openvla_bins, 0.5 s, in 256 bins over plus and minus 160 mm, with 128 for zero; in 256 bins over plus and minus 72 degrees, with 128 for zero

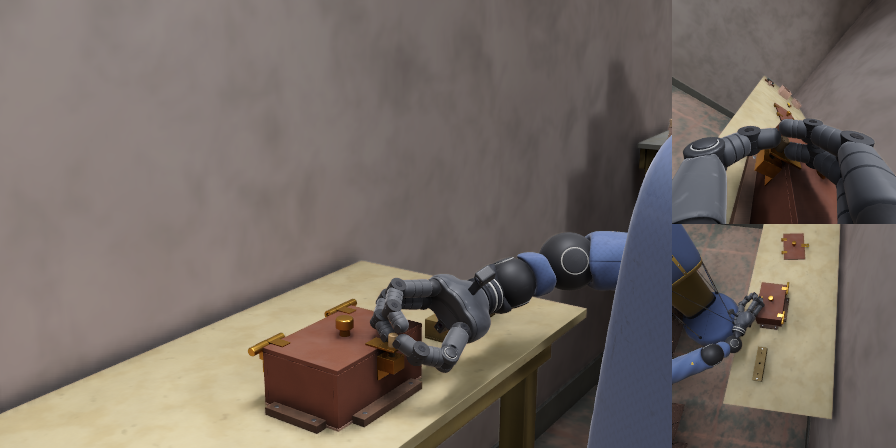R 76 151 1165, -73 23 -64, -58 -69 42, 0, tips 0 -15 161, 15 3 157, -15 12 159. Base. Camera 562, -2 -96 -26

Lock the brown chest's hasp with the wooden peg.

128 128 128 128 128 128 51 128 116 127 128 143 130 128 139 128 128 128 128
